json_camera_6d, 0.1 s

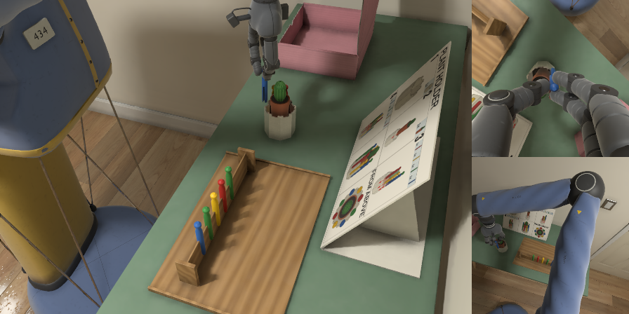R 70 -206 1097, 5 71 70, -24 -67 70, 0, tips 0 -12 177, 15 12 178, -15 10 179. Camera 806, -5 -71 -70
{"arm": {"position": [0.070, -0.206, 1.097], "rotation": [-0.969, 0.204, -0.143, -0.244, -0.672, 0.699], "gripper": 0.000, "thumb": [0.000, -0.012, 0.177], "index": [0.015, 0.012, 0.178], "middle": [-0.015, 0.010, 0.179]}}

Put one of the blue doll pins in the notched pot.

{"arm": {"position": [0.073, -0.203, 1.098], "rotation": [-0.969, 0.209, -0.130, -0.239, -0.674, 0.699], "gripper": 0.000, "thumb": [0.000, -0.009, 0.176], "index": [0.015, 0.010, 0.178], "middle": [-0.015, 0.009, 0.178]}}
